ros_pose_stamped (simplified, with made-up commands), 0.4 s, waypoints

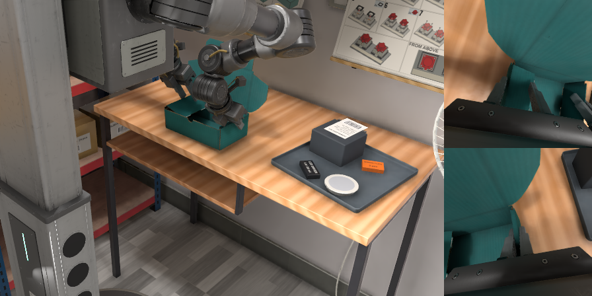R 496 -87 861, 66 0 -75, 1 -100 1, 9. L 496 110 890, 47 -15 -87, 2 -98 18, 46. Base. Camera -614 -888 1584, 68 52 -51, 63 -77 5
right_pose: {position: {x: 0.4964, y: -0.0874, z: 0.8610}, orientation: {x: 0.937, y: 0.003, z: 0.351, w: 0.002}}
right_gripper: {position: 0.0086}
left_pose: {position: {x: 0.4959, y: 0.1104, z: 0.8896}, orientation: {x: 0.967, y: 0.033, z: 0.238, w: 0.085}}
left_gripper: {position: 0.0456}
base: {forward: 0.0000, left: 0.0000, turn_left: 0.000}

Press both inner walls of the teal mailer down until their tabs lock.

right_pose: {position: {x: 0.4930, y: -0.0855, z: 0.8572}, orientation: {x: 0.929, y: -0.003, z: 0.370, w: -0.003}}
right_gripper: {position: 0.0003}
left_pose: {position: {x: 0.4932, y: 0.1102, z: 0.8796}, orientation: {x: 0.962, y: 0.032, z: 0.256, w: 0.092}}
left_gripper: {position: 0.0457}
base: {forward: 0.0001, left: 0.0000, turn_left: 0.000}
